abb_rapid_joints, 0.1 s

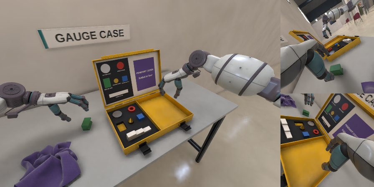R joints 108 46 -74 86 98 -64 -29, 828 -180 132, 0 -1 -100, 44 90 -1, 55, tips 22 20 153, 30 96 154, 6 96 154. L joints 76 72 -50 99 132 -52 -65, 692 327 109, 13 -41 -90, -35 83 -43, 86, tips 21 -5 153, 33 -111 155, 9 -111 155. Torso joints 397. Base. Head 0 35. Camera 237 -1 545, 82 0 -57, -1 -100 0
T_ROB_R: MoveAbsJ [107.9,46.2,-74.0,85.9,97.8,-63.8,-29.2], vmax, fine, tool0;
T_ROB_R: g_MoveTo 55.3;
T_ROB_R: Set_thumb [21.6,20.3,153.4];
T_ROB_R: Set_index [29.8,95.8,154.4];
T_ROB_R: Set_middle [5.8,96.1,154.3];
T_ROB_L: MoveAbsJ [75.8,72.0,-49.8,99.2,131.7,-51.8,-64.6], vmax, fine, tool0;
T_ROB_L: g_MoveTo 86.2;
T_ROB_L: Set_thumb [21.0,-4.6,153.5];
T_ROB_L: Set_index [33.5,-110.8,154.8];
T_ROB_L: Set_middle [9.2,-111.5,154.6];
Set_torso [397.1];
Set_base [0.0,0.0,0.0];
Set_head [-0.3,34.7];

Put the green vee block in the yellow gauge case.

T_ROB_R: g_MoveTo 55.4;
T_ROB_R: Set_thumb [21.6,20.2,153.4];
T_ROB_R: Set_index [29.8,95.4,154.8];
T_ROB_R: Set_middle [5.8,95.7,154.4];
T_ROB_L: MoveAbsJ [79.7,73.9,-53.6,104.2,119.5,-46.6,-48.8], vmax, fine, tool0;
T_ROB_L: g_MoveTo 85.7;
T_ROB_L: Set_thumb [21.1,-4.7,153.5];
T_ROB_L: Set_index [33.4,-111.0,154.8];
T_ROB_L: Set_middle [9.1,-111.3,154.8];
Set_base [-0.1,0.0,0.0];
